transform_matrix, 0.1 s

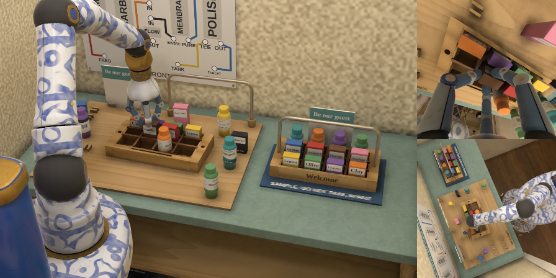R 535 -1 95, 0 -3 -100, -5 -100 3, 22, tips 0 -18 146, 17 9 147, -18 10 147. Base. Camera -830 -599 1091, 78 24 -58, 27 -96 -3
matrix: 0.999 -0.049 -0.003 0.535 -0.049 -0.998 -0.025 -0.001 -0.002 0.026 -1.000 0.095; gripper: 0.022; thumb: 0.000 -0.018 0.146; index: 0.017 0.009 0.147; middle: -0.018 0.010 0.147
base: 0.000 0.000 0.000

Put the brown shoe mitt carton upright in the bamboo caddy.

gripper: 0.027; thumb: 0.000 -0.020 0.145; index: 0.019 0.011 0.146; middle: -0.020 0.012 0.146
